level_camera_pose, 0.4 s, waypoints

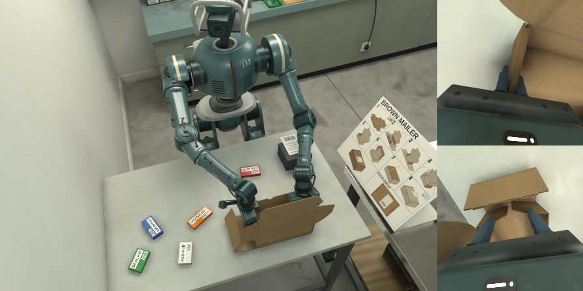R 17 1197 635, 0 100 0, -25 0 97, 70. L 253 1261 680, 9 93 -36, -97 0 -25, 10. Base. Camera 1284, -6 76 65, 100 8 0
R504799409500600500475500597070 L563815420509593464403500475010 B500500500

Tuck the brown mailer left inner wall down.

R505800408499600500475500597071 L564817419508593465403499475015
